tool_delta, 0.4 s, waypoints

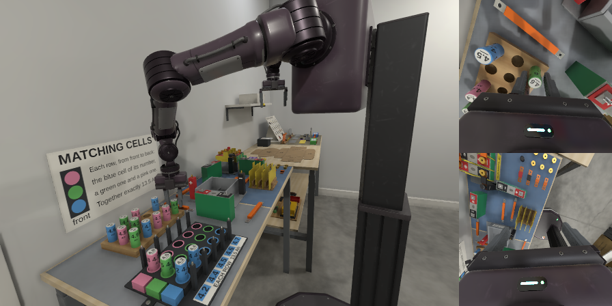R 230 3 1111, 0 100 0, 100 0 -2, 110. L -229 352 728, 0 100 -1, 99 0 11, 35. Base. Camera 407, -1 22 98, 100 5 0

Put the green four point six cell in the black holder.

R500500500500500500500 L500500500500500500465 B500500500
